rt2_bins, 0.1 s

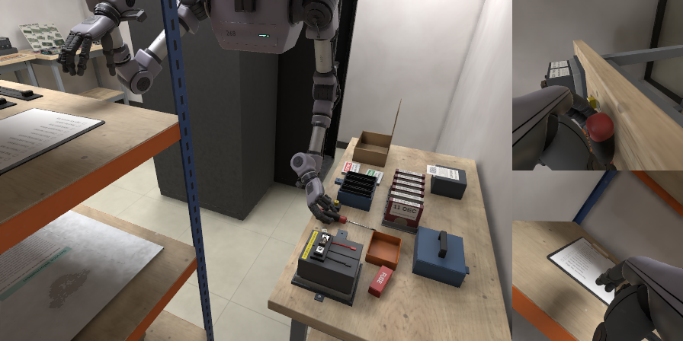R 536 -224 543, 26 -1 -97, 97 5 26, 96, tips 15 -12 123, 26 105 124, 5 106 125, -16 106 122, -40 102 103. L 208 374 19, 6 84 -54, -100 8 0, 47, tips 15 -16 125, 23 -78 126, 5 -77 125, -11 -40 65, -27 -39 58. Base. Camera 1144 476 755, -79 -33 -52, -39 92 0

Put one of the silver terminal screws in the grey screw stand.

0 128 128 128 128 128 128 0 128 128 128 128 128 128 128 128 128 128 128 128 128 128 128 128 128 131 128 128 128 134 128 128 128 128 128 128 128 128 128 128 128 128 128 128 128 128 128 128
